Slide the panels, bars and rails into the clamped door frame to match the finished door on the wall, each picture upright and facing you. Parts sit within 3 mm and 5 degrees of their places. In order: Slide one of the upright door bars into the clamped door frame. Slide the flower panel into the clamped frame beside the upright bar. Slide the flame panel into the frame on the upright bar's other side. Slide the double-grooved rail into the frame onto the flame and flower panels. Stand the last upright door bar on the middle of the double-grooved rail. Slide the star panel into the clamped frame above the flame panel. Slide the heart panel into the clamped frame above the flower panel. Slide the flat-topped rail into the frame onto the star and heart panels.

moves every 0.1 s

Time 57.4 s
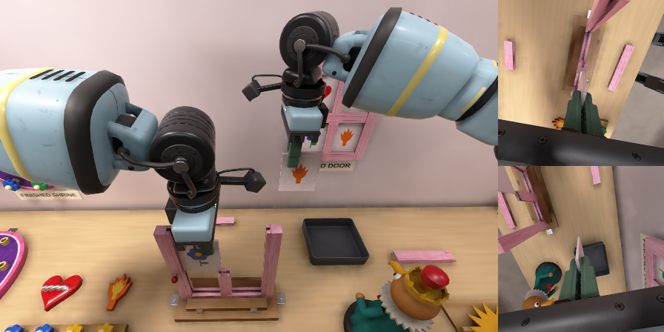C538 R518569337500600500500500600003e581531296 L480590305502600500500500400003e405520289

L498506501500499499500
L498507501
L499506500
L499509500
L500511500
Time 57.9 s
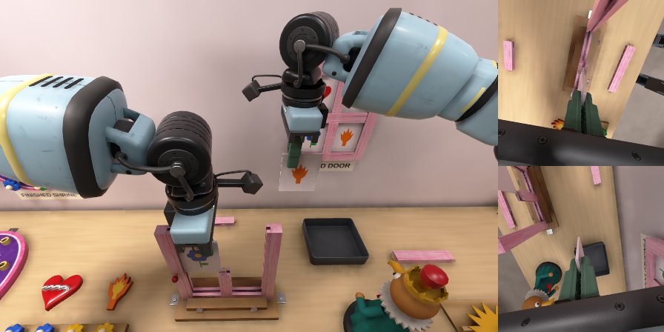C538 R518569338500600500500500600003e581531296 L480592306504600500501500400003e404521289

hold
L500511500
hold
hold
hold
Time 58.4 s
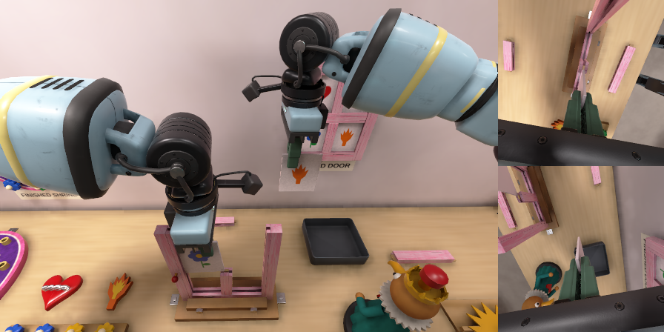C538 R518569337500600500500500600003e581531296 L480593306504600500501500400004e404522289

L499509500
hold
hold
hold
L499500500500500501500
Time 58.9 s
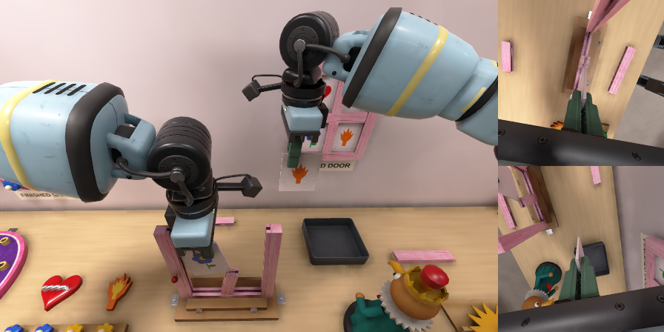C538 R518569337500600500500500600003e581531296 L480594306504600500501500400003e404522289

L500496500
L500493500500500502500
L500492500500500504500
L499494501500500508500
L498496501500499512500
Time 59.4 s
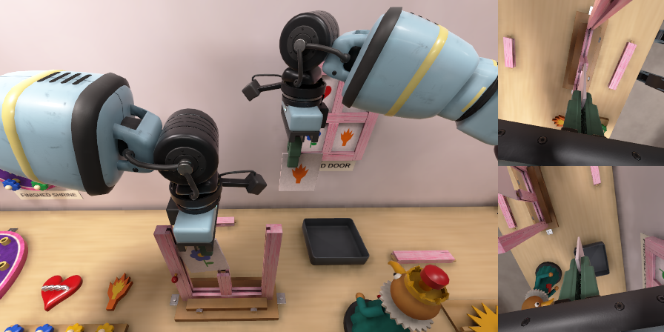C538 R518569337500600500500500600003e581531296 L480591306497600500501500400003e407520290

L497498501500499513500
L497498501499500511500
L498499501499500506500
hold
hold
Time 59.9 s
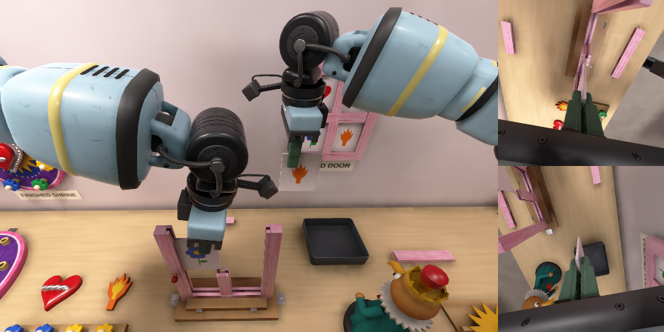C538 R518569337500600500500500600003e581531296 L479590306482598499502499400003e415517291

hold
hold
hold
hold
hold
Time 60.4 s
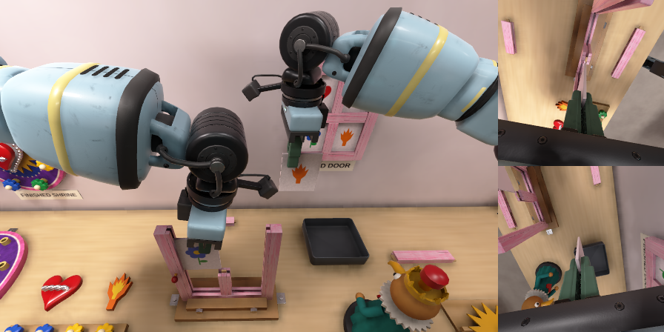C538 R518569337500600500500500600003e581531296 L479590306482598499502499400003e415517291

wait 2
L500501501
L500504500
L500508499e501499500
L500509499e503501501
L501507499
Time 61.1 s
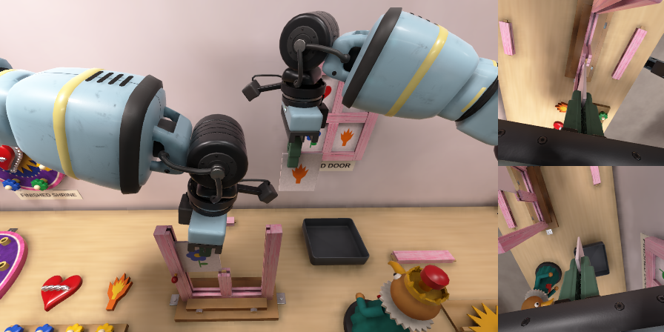C538 R518569337500600500500500600003e581531296 L479593306482598499502499400003e415517291

L500507499
L500506499
hold
hold
hold
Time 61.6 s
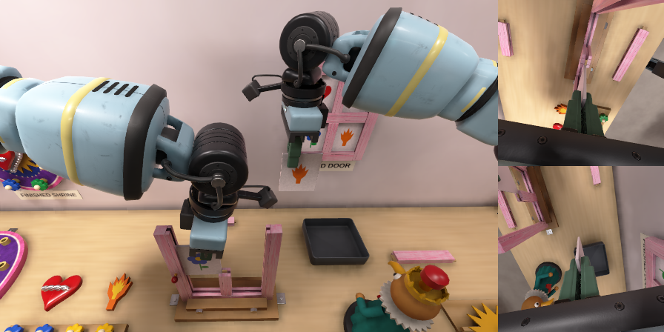C538 R518569337500600500500500600003e581531296 L479595305482598499502500400003e416519292

L500508500
L500521500
L501532499
L501538499
L501536499
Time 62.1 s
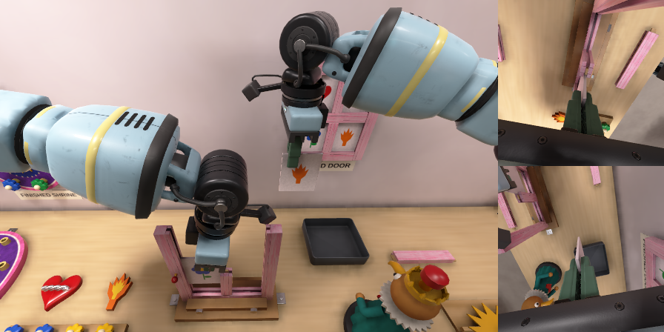C538 R518569337500600500500500600003e581531296 L479607306483599499502499400003e417526294

L500530499
L500522498
L500515499
L500509499500501501500
L500506499500500500500
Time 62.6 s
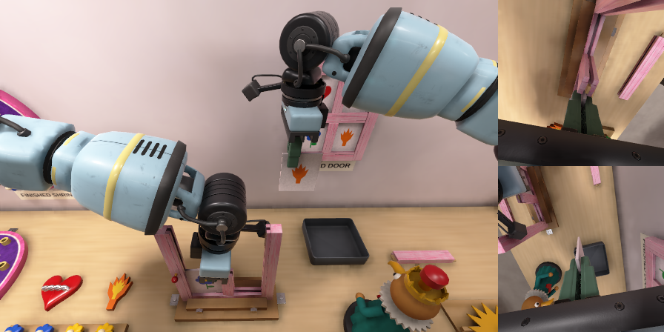C538 R518569337500600500500500600003e581531296 L479617306483599498503499400003e418532297

L500505499499500500500
hold
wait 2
L501503499500501501500
L501502498500502501500
L501501498
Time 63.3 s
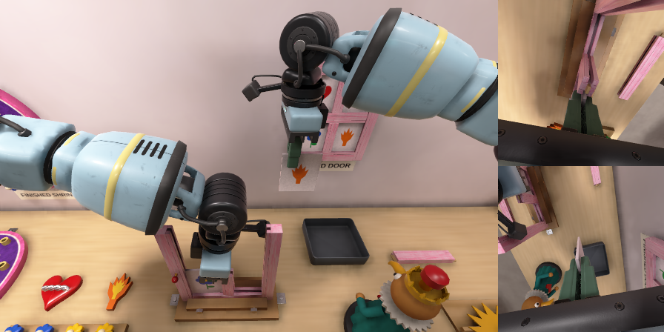C538 R518569337500600500500500600003e582531296 L479617306483599498503498400003e418532296

hold
hold
L502503499
L502506499
L502509499
L503512499
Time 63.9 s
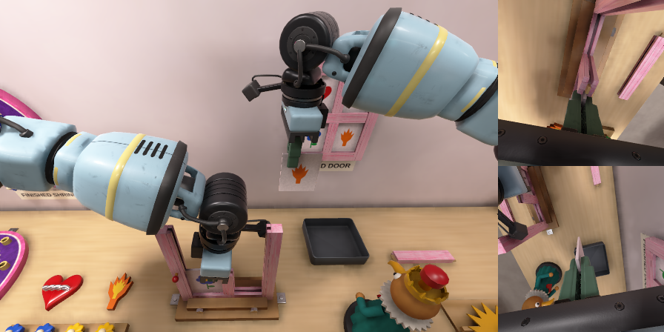C538 R518569338500600500500500600003e582531296 L479617306484599498503498400003e419532297

L502513499
L501512498500502502500
hold
hold
hold
L501509498
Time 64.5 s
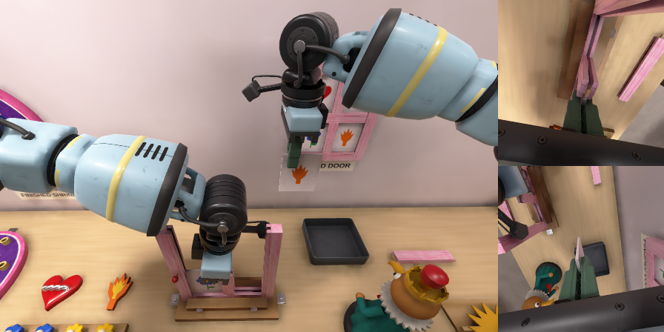C538 R518569337500600500500500600003e582531296 L480618306484599497503498400004e419533297

L501502499501502503500
L501502499502503504500
L502503499502504505500
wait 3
L502504499
L502508499
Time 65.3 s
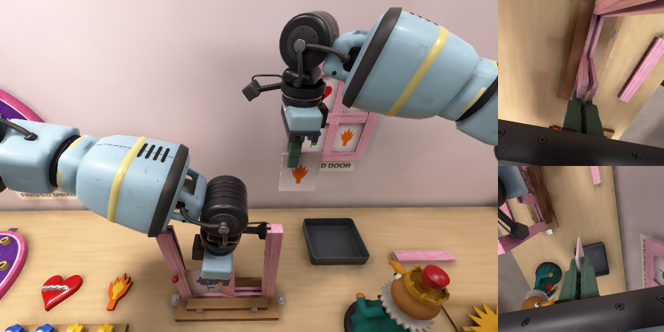C538 R518569337500600500500500600003e582531296 L480619306484599497503498400003e419533297

L502511499
L503515499
L502516499
hold
hold
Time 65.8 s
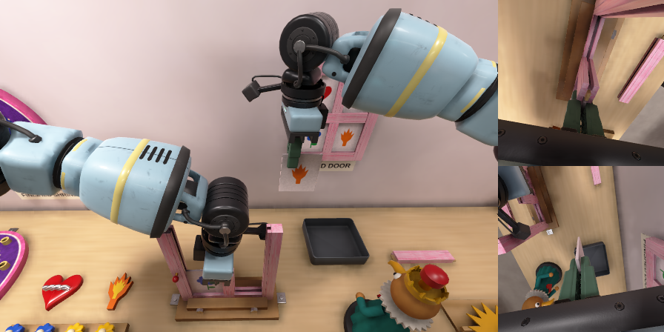C538 R518569337500600500500500600003e582531296 L480619306484599497503498400004e419534297

L501512499
hold
hold
L501512499502504506519
hold
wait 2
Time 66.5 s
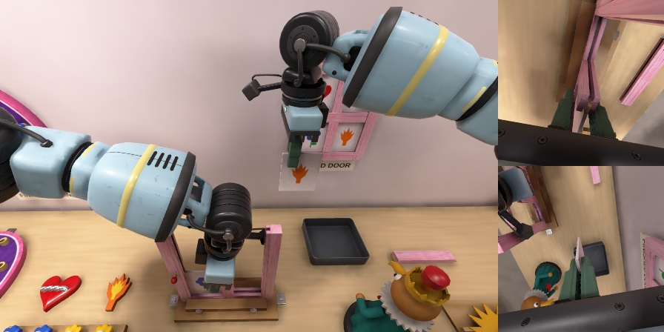C538 R518569337500600500500500600003e581531295 L480622306481598497503498400023e421535297

hold
hold
hold
L501498498502504499500
L502495498502504495500
L502493498502503493500
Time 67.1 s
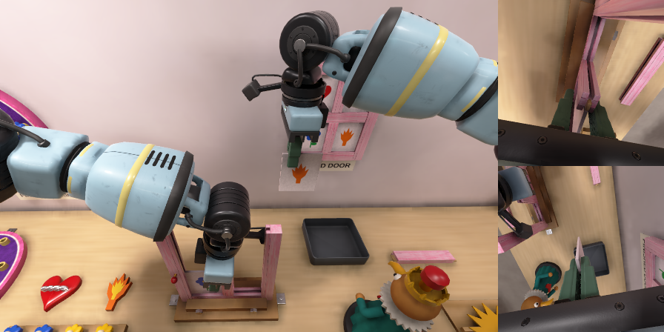C538 R518569337500600500500500600003e581531295 L480622306484599497502497400023e419535297

L502492498502503492500
L502490499502502492500
L502487500502502493500
L501477501
L500468501
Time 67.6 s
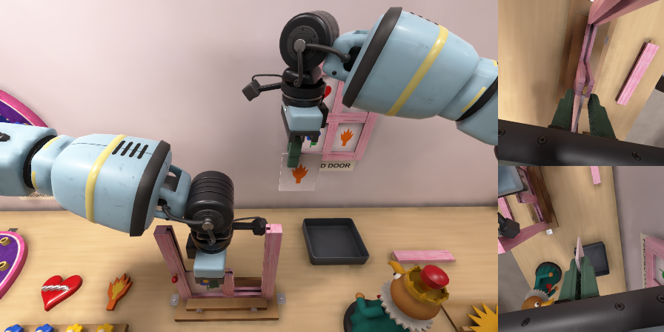C538 R518569337500600500500500600003e581531296 L481615306495600498500498400023e412533295

L500462501
L500462500e495479493
Re501498499 L500467501e497481493
L500475501e499486495
Re500505501 L500488500
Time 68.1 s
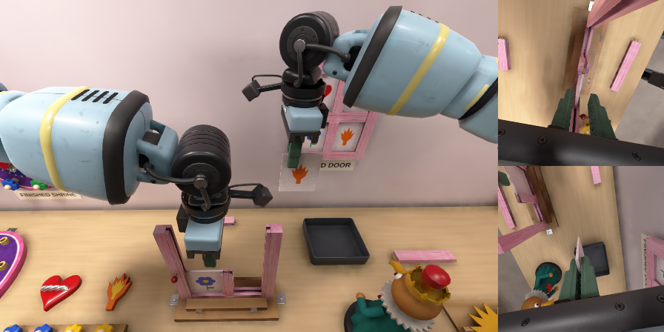C538 R518569337500600500500500600003e581530295 L481596305495600498499498400023e410522291

L500494501
hold
hold
L504507500500499495514
L508516499501499490500
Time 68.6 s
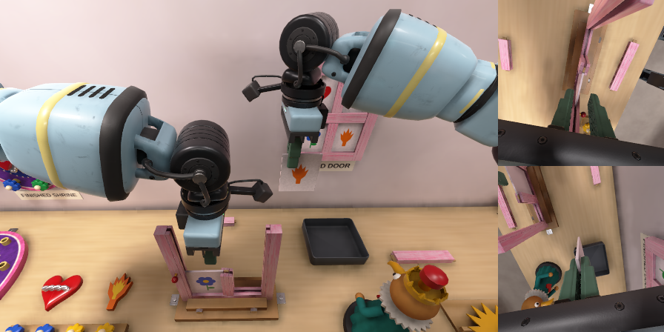C538 R518569338500600500500500600003e581531296 L481596306498600499500499400025e409523292

L510522499501499487500
L511524500501499486500
L510522500501499488500
L507519499500500492500
L504518499
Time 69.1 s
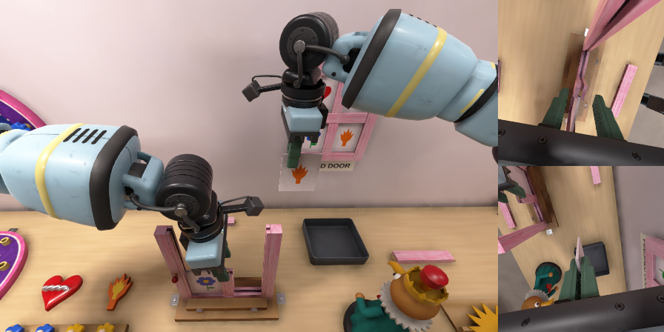C538 R518569338500600500500500600003e581531296 L486608306519598500501500400037e402534292

L503518500
L502518500e504505503
L502516500e505506503
L501509500e503505502
hold
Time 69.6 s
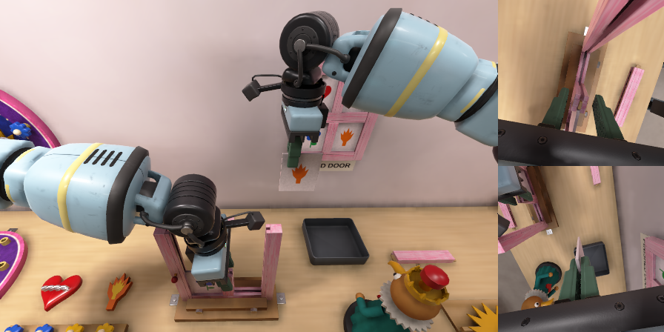C538 R518569337500600500500500600003e581531296 L488616306520598500501500400037e404538293

hold
hold
L500500501500500500490
L500500501500500500464
hold
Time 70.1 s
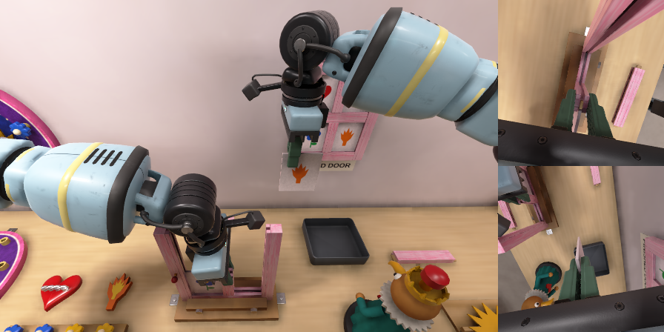C538 R518569337500600500500500600003e581531296 L488616306520598500501500400018e404538293

hold
hold
hold
L498501500
L497501500
L497501500
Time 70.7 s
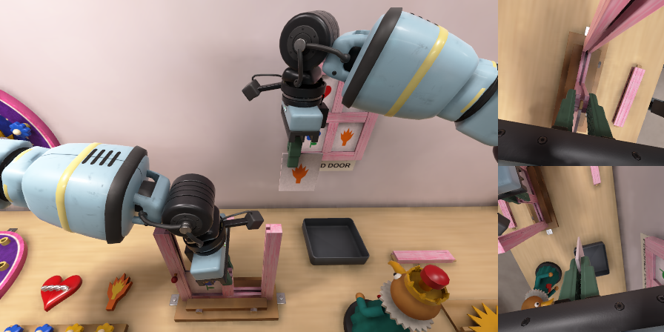C538 R518569337500600500500500600003e581531296 L487616306520598500501500400018e403538293

L497501500
hold
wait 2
L499501500
L498501500
hold
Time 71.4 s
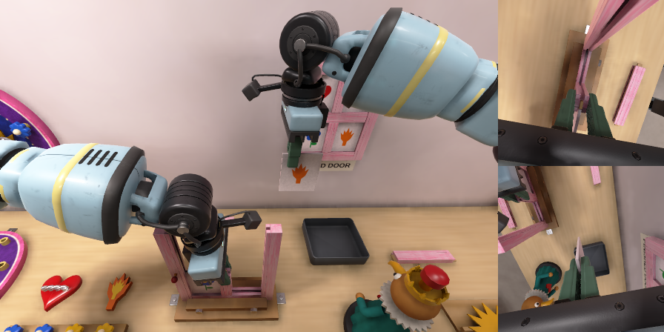C538 R518569337500600500500500600003e581531296 L486616306520598500501500400017e403538293

L499501500500500500517
hold
L500500500
hold
hold
hold
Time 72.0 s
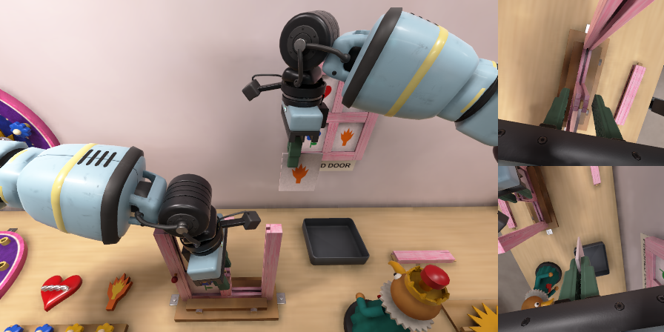C538 R518569337500600500500500600003e581531296 L486616306520598500501500400034e403538293

L500485500
L500470500
L500460500
L499457502501499500500e497477493
L496456509503497499500e492477491
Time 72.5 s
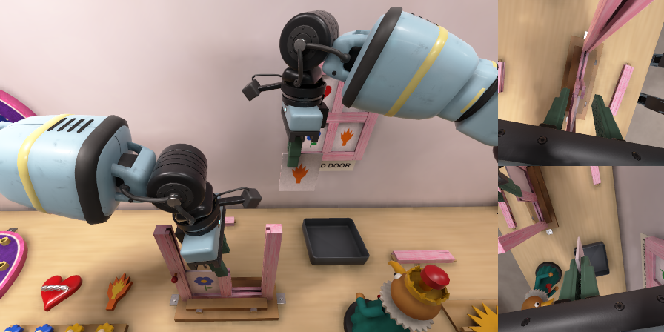C538 R518569337500600500500500600003e581531296 L486600306520598501501501400034e401530290

L493459517505496496516e485481487
L486463529510493493500
L478467539514490491500
L470472541517491490500
R498498499 L462478538519493492500
